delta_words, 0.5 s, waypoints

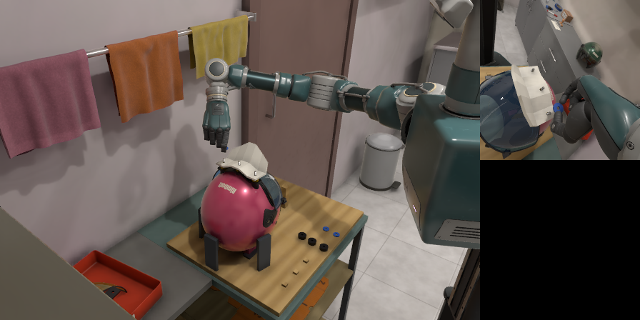R -49 532 990, -1 100 -1, 5 -1 -100, 7, tips 18 31 107, 18 62 108, 6 45 64, -10 42 58, -21 41 52. Base. Camera 1639, 0 50 87, 100 0 0

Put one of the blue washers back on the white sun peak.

R left 1 down 7 away 4 tipaway 0 close 7t501503498i500495498m500500500r500499501l500500500 B500500500
